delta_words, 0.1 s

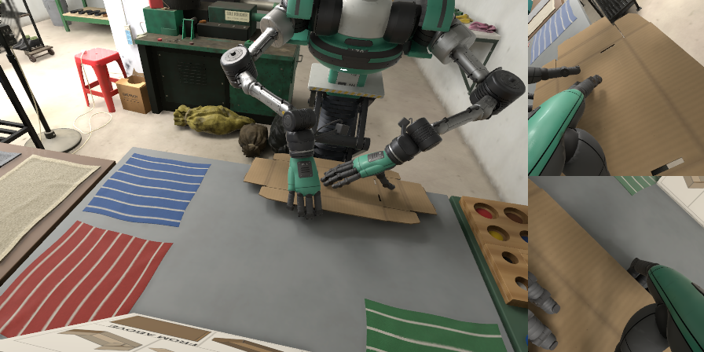R 147 547 548, 13 98 18, 7 17 -98, 96, tips 18 -31 114, 23 81 105, 4 84 111, -13 78 106, -32 69 91. L 301 551 619, 4 100 -1, 98 -4 -18, 96, tips 15 37 106, 27 -144 97, 4 -153 102, -18 -145 97, -39 -124 84. Base. Camera 1357, 3 65 76, 100 -5 0

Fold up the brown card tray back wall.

R close 1t500500500i500500501m500500500r500500500 L down 7t500500500i500500500m500500500r500500500l499499498 B500500500
